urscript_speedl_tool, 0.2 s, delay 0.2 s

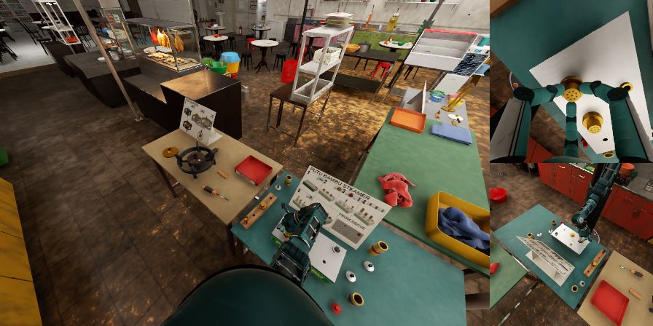R 223 851 327, 0 100 0, 99 0 -16, 30, tips 0 -21 150, 21 12 151, -21 12 152. Base. Camera 971, 0 72 69, 100 0 0

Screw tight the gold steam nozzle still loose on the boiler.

speedl(in_tool([0.001, 0.000, 0.002, 0.00, 0.00, 0.11]), a=5)
rq_move(204)
set_thumb([0.000, 0.009, -0.001])
set_index([-0.014, -0.008, -0.003])
set_middle([0.014, -0.009, -0.005])
set_base([0.000, 0.000, 0.00])
